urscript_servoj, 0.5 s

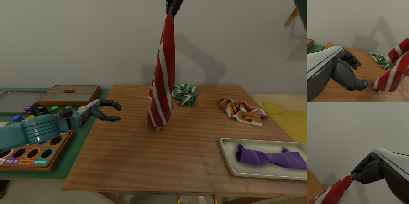R joints 116 23 -55 107 50 -95 57, 538 -45 1292, 53 14 -84, 81 21 54, 0, tips 15 40 125, 21 47 125, 7 47 125. L joints 75 73 -84 130 22 -21 127, 491 147 967, 15 -87 -47, -99 -17 0, 44, tips 15 -17 124, 21 -76 126, 4 -77 125. Torso joints 247. Base. Head 0 42. Camera 176 0 1308, 74 0 -67, 0 -100 0
servoj([2.0169, 0.4009, -0.9633, 1.8592, 0.8793, -1.6506, 0.9925]) # right
rq_move(255) # right
set_thumb([0.015, 0.040, 0.125]) # right
set_index([0.021, 0.047, 0.125]) # right
set_middle([0.007, 0.047, 0.125]) # right
servoj([1.3015, 1.2813, -1.4581, 2.2633, 0.3913, -0.3669, 2.2213]) # left
rq_move(137) # left
set_thumb([0.015, -0.017, 0.124]) # left
set_index([0.021, -0.076, 0.126]) # left
set_middle([0.004, -0.077, 0.125]) # left
set_torso([0.247])
set_base([0.000, 0.000, 0.0000])
set_head([0.0010, 0.7343])

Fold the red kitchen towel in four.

set_thumb([0.019, 0.072, 0.109]) # right
set_index([0.018, 0.028, 0.114]) # right
set_middle([0.005, 0.038, 0.120]) # right
set_thumb([0.015, -0.018, 0.125]) # left
set_middle([0.004, -0.077, 0.126]) # left
